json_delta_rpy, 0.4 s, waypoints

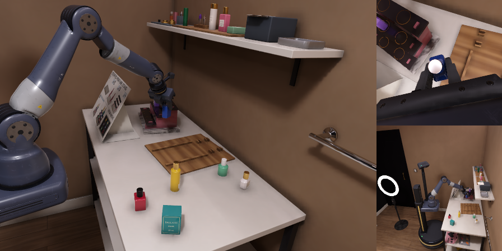R 677 148 192, 51 28 -81, 50 -87 1, 28. Base. Camera 48 -845 605, 56 73 -40, 81 -59 7

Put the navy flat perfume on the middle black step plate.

{"arm": {"position": {"x": 30.9, "y": 114.5, "z": 3.6}, "rotation": {"roll": 0.5, "pitch": -0.2, "yaw": 26.4}, "grip": 0.00}, "base": {"forward": -0.1, "left": 0.0, "turn_left": 0.0}}
